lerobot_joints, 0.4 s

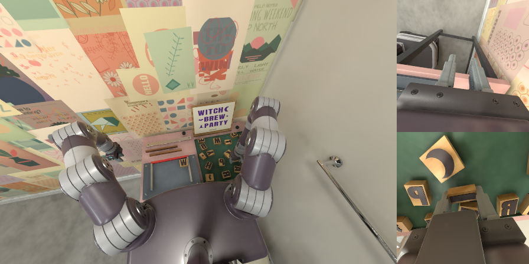R joints 29 51 30 104 4 -6 -33, 323 -334 39, 0 -1 -100, 0 -100 1, 49. L joints 28 59 19 71 0 30 -118, 473 409 86, 0 0 -100, 100 1 0, 28. Torso joints 874. Base. Head -12 54. Camera 15 -15 889, 57 -12 -81, -20 -98 0
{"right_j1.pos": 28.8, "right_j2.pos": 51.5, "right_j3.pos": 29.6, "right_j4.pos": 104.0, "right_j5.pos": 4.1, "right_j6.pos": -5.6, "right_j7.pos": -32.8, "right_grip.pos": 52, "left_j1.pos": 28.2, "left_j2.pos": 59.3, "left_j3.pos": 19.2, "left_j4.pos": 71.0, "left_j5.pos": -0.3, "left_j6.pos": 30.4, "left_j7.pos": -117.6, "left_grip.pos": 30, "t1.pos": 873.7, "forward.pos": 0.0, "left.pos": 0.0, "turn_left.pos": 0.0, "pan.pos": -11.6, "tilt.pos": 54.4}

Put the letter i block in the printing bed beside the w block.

{"right_j1.pos": 12.2, "right_j2.pos": 40.8, "right_j3.pos": 37.1, "right_j4.pos": 106.4, "right_j5.pos": 1.5, "right_j6.pos": -4.5, "right_j7.pos": 6.2, "right_grip.pos": 42, "left_j1.pos": 28.1, "left_j2.pos": 59.3, "left_j3.pos": 19.2, "left_j4.pos": 71.0, "left_j5.pos": -0.3, "left_j6.pos": 30.5, "left_j7.pos": -117.6, "left_grip.pos": 30, "t1.pos": 873.6, "forward.pos": 0.0, "left.pos": 0.0, "turn_left.pos": 0.0, "pan.pos": -11.6, "tilt.pos": 54.4}
